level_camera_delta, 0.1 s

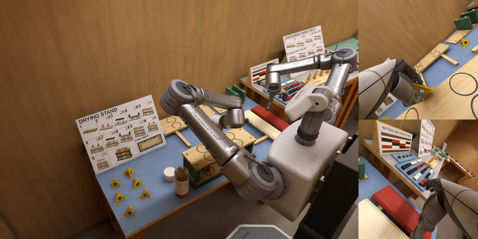R 559 933 1323, 0 100 0, 74 0 68, 104, tips 6 -34 118, 25 136 118, 6 136 119, -11 137 114. L 162 907 1037, -18 98 10, 50 18 -85, 21, tips 15 -32 134, 25 -69 135, 6 -69 135, -10 -44 65. Base. Camera 1085, 0 62 78, 100 1 0

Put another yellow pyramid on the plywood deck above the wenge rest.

Rt500500500i500500500m500501500r500500500 L563502517500498500486t499495499i499503499m500502499r500500500 B500500500
